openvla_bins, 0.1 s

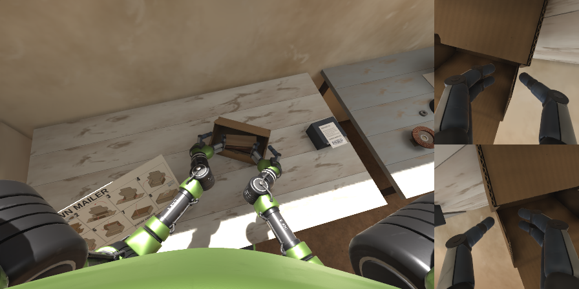R 193 13 885, -3 -66 75, -99 -10 -14, 40, tips 0 -30 146, 12 28 147, -12 28 147. L -3 -34 908, 49 -54 68, -87 -34 35, 41, tips 0 30 145, 12 -28 146, -12 -28 146. Base. Camera 902, 0 -44 -90

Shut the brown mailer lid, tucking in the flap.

129 130 126 128 128 128 80 128 128 128 128 128 128 128 128 128 126 129 127 128 128 128 81 128 128 128 128 128 128 128 128 128 128 128 128
